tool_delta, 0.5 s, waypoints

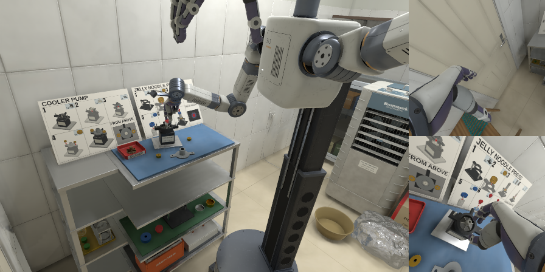R -151 510 1130, -1 100 0, -32 0 95, 35, tips 15 22 124, 24 72 125, 7 72 125, -10 41 65, -22 40 58. L 24 30 378, 0 100 0, 98 0 22, 96, tips 15 12 123, 21 -106 124, 4 -106 125, -13 -107 122, -28 -104 102. Camera 676, 3 47 88, 100 -6 0

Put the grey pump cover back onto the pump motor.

R462403539500500501501t500499500i500500500m500500500r500500500l501499501 L499500500500500498500
